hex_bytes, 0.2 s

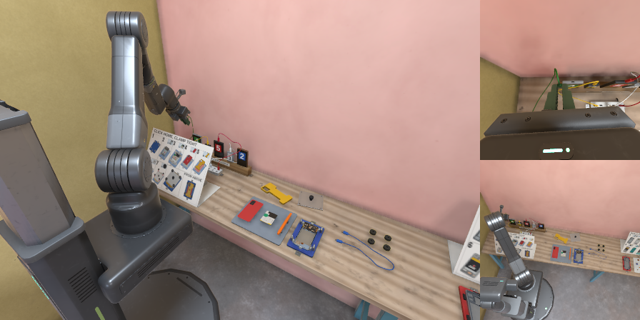R -277 495 1187, 28 81 51, 88 -1 -47, 8. Base. Camera 711, 1 52 85, 100 -2 0

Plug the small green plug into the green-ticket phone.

7F08FA93D7C97EF873FEF800800800
